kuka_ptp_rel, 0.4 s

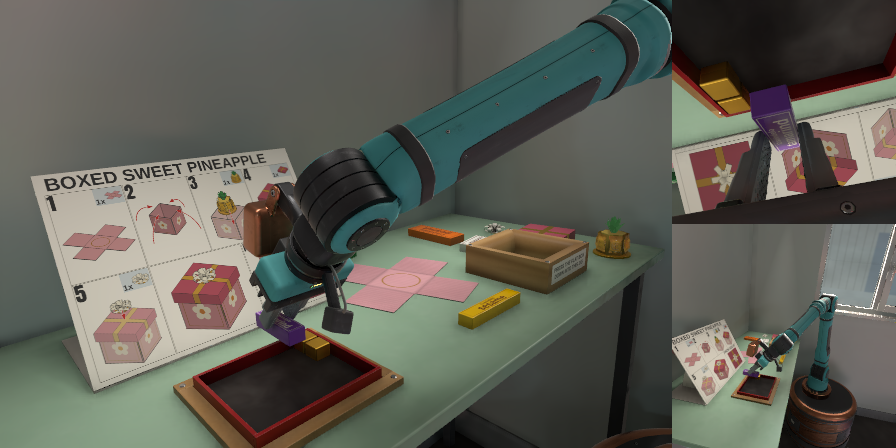R joints -68 7 107 -45 56 88, 442 601 75, 65 4 -76, -5 100 1, 25. Camera -58 865 335, 78 -57 -24, -60 -80 -5

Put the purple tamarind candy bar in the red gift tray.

PTP_REL {A1 -2.48, A2 3.22, A3 -3.22, A4 -0.05, A5 1.22, A6 1.57}
GRIP(22.9)
